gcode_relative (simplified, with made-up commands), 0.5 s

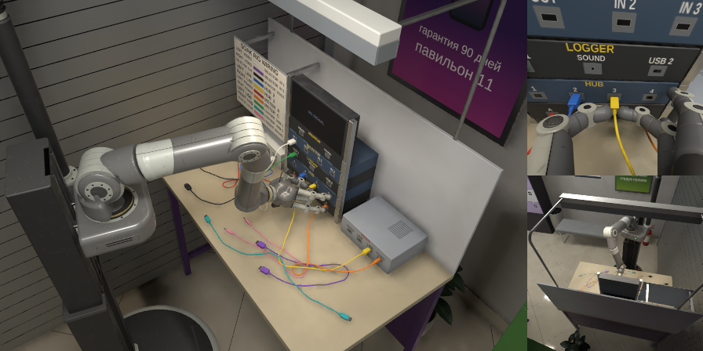R 735 114 100, 93 17 -33, 18 -98 1, 7, tips 0 -17 158, 30 94 176, 0 14 160, -30 95 177. Camera 146 -994 1338, 25 68 -69, 94 -35 0

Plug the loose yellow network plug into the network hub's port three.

G91 G1 X9.2 Y2.8 Z0.0 A0.0 B0.0 C0.0 S0.0
